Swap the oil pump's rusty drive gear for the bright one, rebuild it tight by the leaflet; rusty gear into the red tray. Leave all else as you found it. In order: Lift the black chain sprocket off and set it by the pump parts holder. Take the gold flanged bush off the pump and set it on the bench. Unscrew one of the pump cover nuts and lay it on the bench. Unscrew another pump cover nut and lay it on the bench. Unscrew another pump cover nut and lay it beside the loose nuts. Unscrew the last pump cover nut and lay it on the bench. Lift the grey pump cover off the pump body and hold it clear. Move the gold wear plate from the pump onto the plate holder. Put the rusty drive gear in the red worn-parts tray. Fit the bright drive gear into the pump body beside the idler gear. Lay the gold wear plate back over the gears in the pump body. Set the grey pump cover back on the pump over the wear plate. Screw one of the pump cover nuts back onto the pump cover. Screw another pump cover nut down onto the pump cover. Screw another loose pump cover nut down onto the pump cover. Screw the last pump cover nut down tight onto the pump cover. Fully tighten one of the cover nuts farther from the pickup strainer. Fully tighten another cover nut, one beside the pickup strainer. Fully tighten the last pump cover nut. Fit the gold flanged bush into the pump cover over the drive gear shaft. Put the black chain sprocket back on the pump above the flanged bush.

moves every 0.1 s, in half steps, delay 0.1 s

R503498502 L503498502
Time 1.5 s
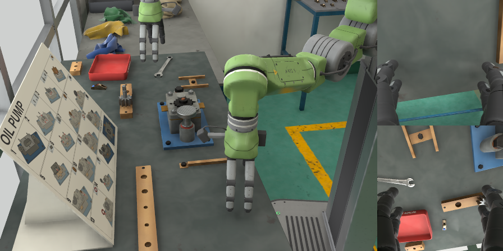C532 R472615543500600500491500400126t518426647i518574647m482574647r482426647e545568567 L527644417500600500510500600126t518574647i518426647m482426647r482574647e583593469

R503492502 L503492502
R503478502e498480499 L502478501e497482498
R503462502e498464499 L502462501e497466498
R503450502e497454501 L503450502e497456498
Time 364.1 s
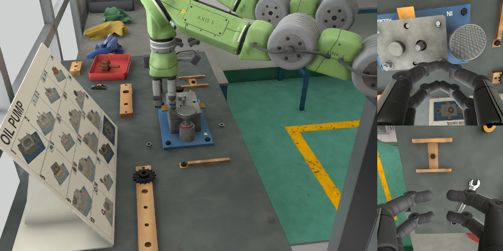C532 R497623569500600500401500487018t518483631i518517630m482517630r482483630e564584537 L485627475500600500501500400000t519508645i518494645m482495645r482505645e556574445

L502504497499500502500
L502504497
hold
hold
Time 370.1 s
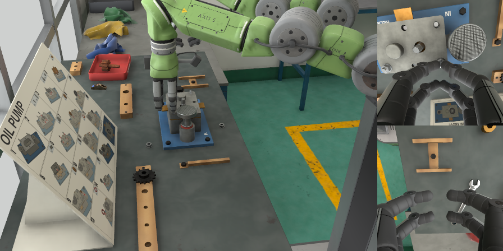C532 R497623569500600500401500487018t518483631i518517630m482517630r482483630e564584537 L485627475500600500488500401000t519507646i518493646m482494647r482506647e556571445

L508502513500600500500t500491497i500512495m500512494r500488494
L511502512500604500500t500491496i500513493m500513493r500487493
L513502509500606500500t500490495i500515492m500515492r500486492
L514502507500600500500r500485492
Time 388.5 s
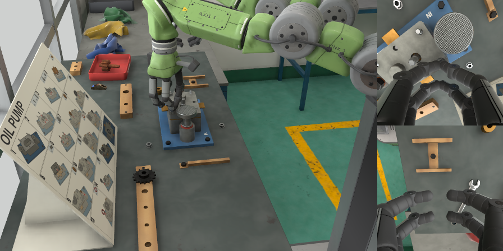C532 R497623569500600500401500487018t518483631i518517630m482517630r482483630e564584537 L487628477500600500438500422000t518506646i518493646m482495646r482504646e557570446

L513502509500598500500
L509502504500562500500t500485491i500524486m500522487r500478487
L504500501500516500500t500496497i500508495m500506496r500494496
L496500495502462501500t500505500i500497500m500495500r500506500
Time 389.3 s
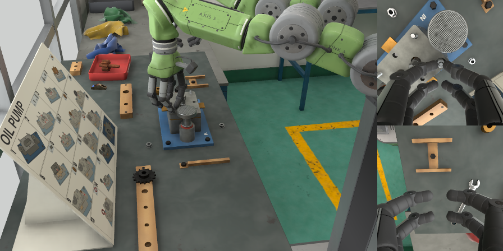C532 R497623569500600500401500487018t518483631i518517630m482517630r482483630e564584537 L486628477501600500448500414007t518512647i518488647m482489647r482511647e557569446

L500500483499406502500m500505500r500495500
L502500489500442500500t500494500i500501500m500505500r500495500
L502502497500488500500t500493497i500511495m500510495r500489495
L504502505500542500500t500493496i500513494m500512494r500488494
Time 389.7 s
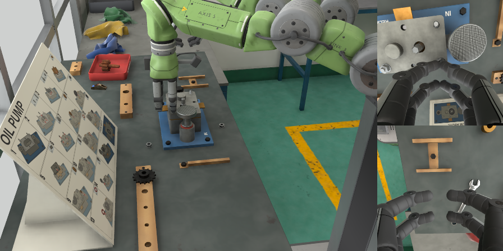C532 R497623569500600500401500487018t518483631i518517630m482517630r482483630e564584537 L485628475500600499498499400000t518506647i518492647m482493647r482506647e557566445

L507504512500582500500t500492496i500514494m500512494r500487494
L508502513500600500500t500491496i500515494m500513494r500487494
L511502512500604500500t500490495i500516493m500514493r500485493
L513502509500606500500t500489495i500517492m500516492r500484492
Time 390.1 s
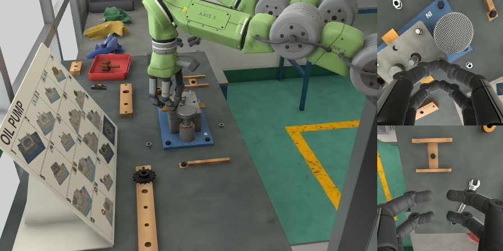C532 R497623569500600500401500487018t518483631i518517630m482517630r482483630e564584537 L486628477500600499446500416000t518506647i518493647m482494646r482505646e557569446

L514502507500598500500
L509502504500562500500t500493496i500512494m500511494r500489494
L503502499502516501500t500500499i500503498m500501498r500499498
L496500495502462501500t500505500i500496500m500495500r500506500
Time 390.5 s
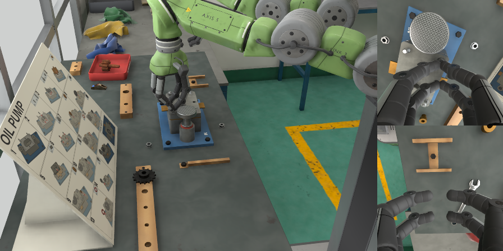C532 R497623569500600500401500487018t518483631i518517630m482517630r482483630e564584537 L488628479500600499411500455000t518506646i518493646m482494646r482505646e558572447

L491500492502420501500t500506500i500495500m500494500r500507500
L491500489500402500500i500495501m500495501
L493498486500398500500t500498501i500502501m500501501r500498501
L497498483502398501500i500505500
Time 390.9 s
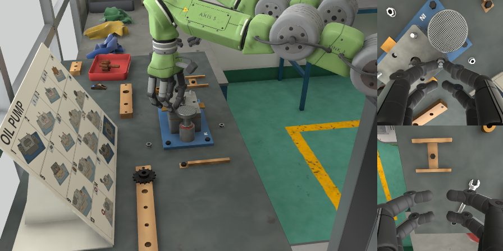C532 R497623569500600500401500487018t518483631i518517630m482517630r482483630e564584537 L486628477500600499448500415007t518512646i518489647m482489646r482511646e557569446

L500500483502404501500m500504500
L503502488500442500500t500495500i500501500m500505500r500495500
L505502496500488500500t500495498i500507497m500506498r500494497
L504502505500542500500t501487494i500519491m500518492r500482491
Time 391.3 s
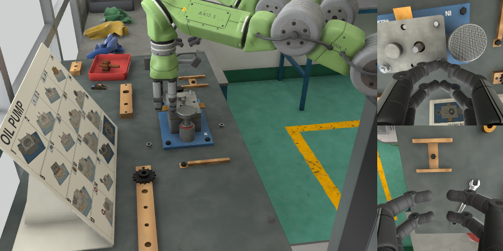C532 R497623569500600500401500487018t518483631i518517630m482517630r482483630e564584537 L485628475500600500499500400000t518506647i518492647m482493647r482506647e557566445

L505504513500582500500t501480489i500531482m500528483r500471482
L508504513500602500500t500478487i500534479m500531480r500469480
L511504512500606500500i500533479
L514504512500606500500
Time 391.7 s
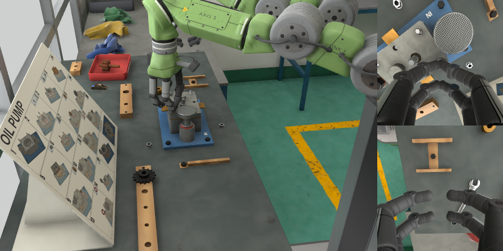C532 R497623569500600500401500487018t518483631i518517630m482517630r482483630e564584537 L486628477500600500438500421000t518506647i518493647m482495646r482504646e557569446

L513502509500598500500m500529481
L509502504500562500500t500484491i500525486m500522487r500478487
L504502501500516500500t500496497i500509495m500506496r500494496
L498500496502462501500t500505499i500497499m500495500r500506500
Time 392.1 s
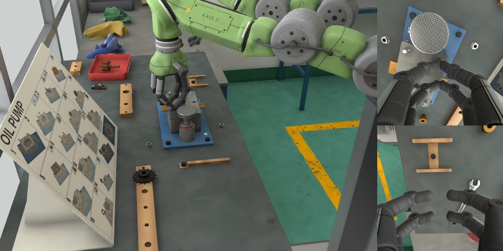C532 R497623569500600500401500487018t518483631i518517630m482517630r482483630e564584537 L488628479500600499411500455000t518506646i518493647m482494646r482505646e558572447

L491500492502422501500t500506500i500495500m500494501r500507501
L490500486500402500500i500494501
L494498484500398500500t500499501i500501501m500501501r500499501
L498498484501398503500t500496500i500504500m500505500r500496500
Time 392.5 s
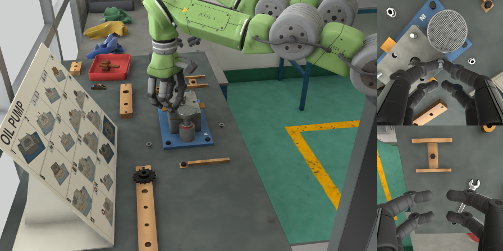C532 R497623569500600500401500487018t518483631i518517630m482517630r482483630e564584537 L486628477501600500457500410006t518511646i518489647m482489647r482511647e557568446

L500500486499404502500t500501500i500500499r500495500
L502500489500440500500t500499499i500502499m500501499r500499499
L502502494500478500500t500491496i500513494m500512494r500488494
Lt500482492i500525488m500523487r500477487
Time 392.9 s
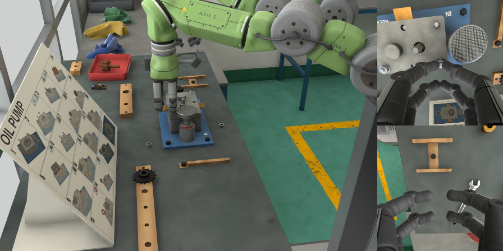C532 R497623569500600500401500487018t518483631i518517630m482517630r482483630e564584537 L485628475500600499501499400000t518508645i518492645m482493646r482507646e557566445

Lt500479489i500531482m500530481r500470481
hold
L501500498500504500500m500528482
L503502499500512500500r500472482
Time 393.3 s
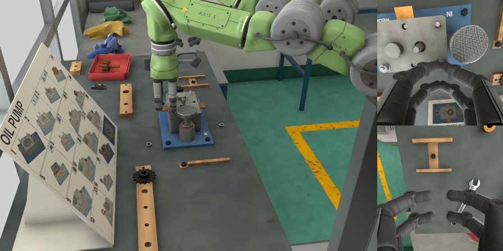C532 R497623569500600500401500487018t518483631i518517630m482517630r482483630e564584537 L485628475500600499501499400000t518507646i518493646m482495645r482505645e557566445

L504502505502546501500
L505502511500582500500
L508502513500600500500
L509502511500604500500
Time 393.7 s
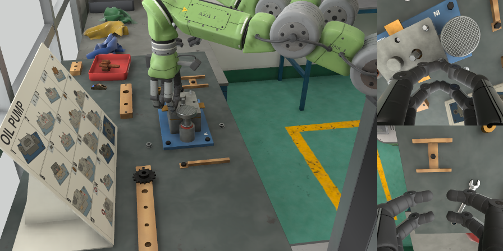C532 R497623569500600500401500487018t518483631i518517630m482517630r482483630e564584537 L486628477500600500462500407000t518507646i518494646m482495645r482505645e557568446

L513502509500606500500
L513502506500598500500i500529482r500472483
L509500504502562501500t500485492i500522487m500520488r500480488
L503500499502514501500t500496498i500507496m500505497r500495497
